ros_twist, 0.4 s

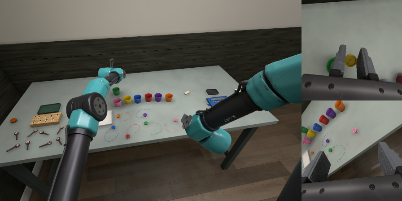R 477 -257 203, 83 -3 -55, -28 -88 -38, 94. L 993 119 148, 77 -25 -59, -30 -95 1, 24. Camera 54 -9 729, 75 -8 -66, -11 -99 0

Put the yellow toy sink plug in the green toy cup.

right_twist: {linear: {x: 0.000, y: 0.000, z: 0.000}, angular: {x: 0.00, y: 0.00, z: 0.00}}
right_gripper: {position: 0.094}
left_twist: {linear: {x: 0.000, y: 0.001, z: -0.023}, angular: {x: 0.00, y: 0.00, z: 0.00}}
left_gripper: {position: 0.016}
